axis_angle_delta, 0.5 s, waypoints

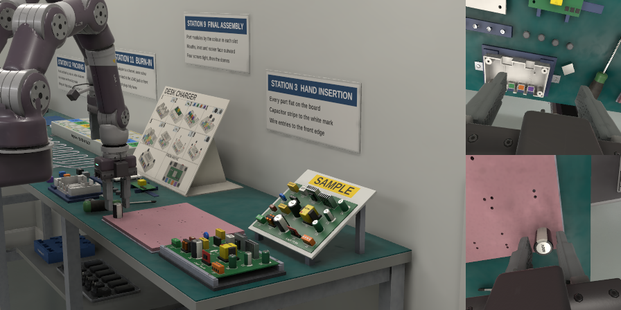R 346 17 35, 0 0 -100, -100 -1 0, 34. L 418 291 154, 0 0 -100, 0 -100 0, 94. Base. Camera -356 -1762 555, 49 84 -21, 86 -51 -1

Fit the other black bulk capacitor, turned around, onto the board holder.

right position: 0.0 0.0 -0.4; rotation: 0.59 -0.80 -0.06 0.2
left position: 0.0 0.0 0.0; rotation: 0.99 0.12 -0.02 0.1
base: 0.0 0.0 0.0
